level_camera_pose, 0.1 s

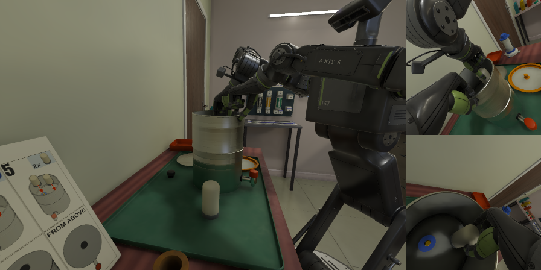R 76 105 723, 0 100 0, -58 0 82, 30, tips 14 15 124, 14 77 126, 7 44 66, -10 40 58, -22 40 53. L 121 78 604, -17 97 20, 61 26 -75, 0, tips 16 -42 123, 17 -54 125, 6 -45 62, -10 -43 56, -22 -42 51. Base. Camera 359, 0 23 97, 100 -1 0
R519526431500600500442500582030t500500500i500500500m500500500r500500500l500500500 L530520401483597520561526425000t500500500i500500500m500500500r500500500l500500500 B500500500

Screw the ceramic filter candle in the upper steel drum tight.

R519526431500600500435500576039t500492500i500508500m500500503r500500502l500500502 L530520401484597520561526425000t503472486i507532480l501501501
